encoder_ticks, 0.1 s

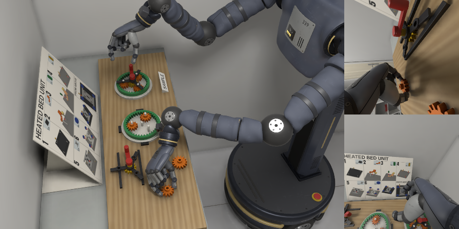R joints 58 3 -16 86 5 -98 58, 701 -125 261, 26 39 -89, 83 -55 0, 38, tips 15 10 124, 15 82 126, 6 44 74, -10 40 66, -21 39 59. L joints 64 17 -72 58 10 -90 39, 687 266 36, -16 66 -73, -97 -22 1, 20, tips 15 -22 124, 15 -70 125, 6 -44 65, -10 -42 57, -22 -41 52. Torso joints 681. Camera 886 908 1096, -22 -64 -73, -94 34 -1
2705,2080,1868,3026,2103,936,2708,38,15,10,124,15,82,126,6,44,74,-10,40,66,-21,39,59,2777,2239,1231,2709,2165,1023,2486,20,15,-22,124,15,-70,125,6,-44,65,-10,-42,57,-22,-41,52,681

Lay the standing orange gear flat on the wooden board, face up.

2705,2080,1868,3026,2103,936,2708,37,15,11,124,15,82,126,6,44,74,-10,40,66,-21,39,59,2774,2238,1230,2705,2164,1027,2488,5,15,-29,123,16,-63,124,6,-44,65,-10,-42,57,-21,-41,53,681
